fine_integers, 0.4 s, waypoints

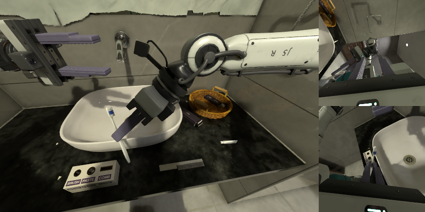R 330 87 947, -6 69 -72, 87 -32 -38, 10. L 394 104 1123, -26 -96 4, -1 4 100, 50. Base. Head -4 40. Camera 155 -6 1186, 76 -5 -64, -7 -100 0
33034,8665,94743,-20789,-12443,-4168,1004,39421,10424,112313,15200,-2172,-1943,4995,0,0,0,-686,6988

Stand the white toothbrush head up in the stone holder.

29702,22485,92427,-17762,-14486,-9506,768,39412,10403,112375,15198,-2171,-1935,4995,-1,5,-2,-661,6988
